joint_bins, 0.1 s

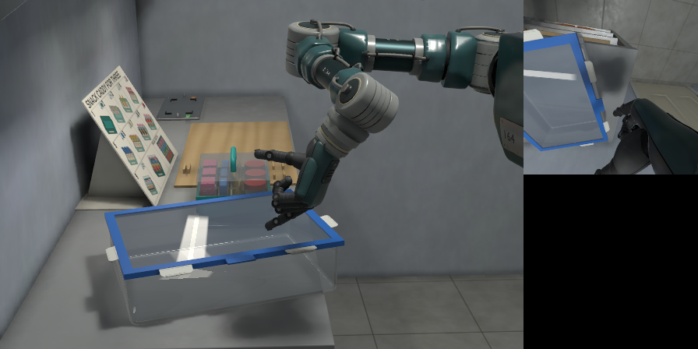R joints 95 19 -95 111 57 -101 -44, 535 -26 231, 76 -58 -27, -4 37 -93, 71, tips 15 -11 123, 16 106 124, 6 43 78, -10 40 66, -21 39 60. Torso joints 684. Base. Camera 782 1048 644, -21 -92 -33, -97 22 -2

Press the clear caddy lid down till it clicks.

128 128 128 128 128 128 128 189 128 128 128 128 128 128 128 128 127 128 128 128 128 128 128 128 128 128 128
